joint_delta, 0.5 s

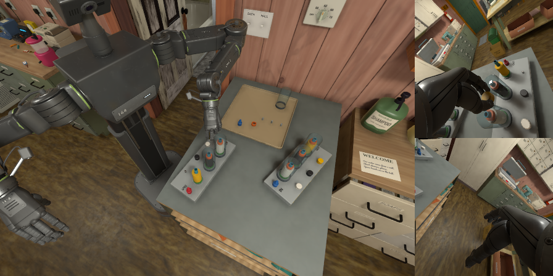R joints 108 113 -81 140 -92 79 -152, 324 -383 1173, 0 0 -100, 100 0 0, 81, tips 13 -10 103, 18 89 104, 3 90 105, -11 90 102, -24 88 86. L joints 92 64 -99 140 62 -55 41, 390 122 1053, 0 1 -100, -72 69 1, 17, tips 13 -23 105, 20 -52 106, 5 -54 105, -9 -36 47, -18 -35 43. Torso joints 800. Base. Camera 697 -198 1651, -41 41 -81, 75 67 -4

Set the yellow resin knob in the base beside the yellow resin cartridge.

R501501502500503502500500t500500500 L409200491451298359789486t502483495i498511497m500507497r500500500l500500500 B500500500
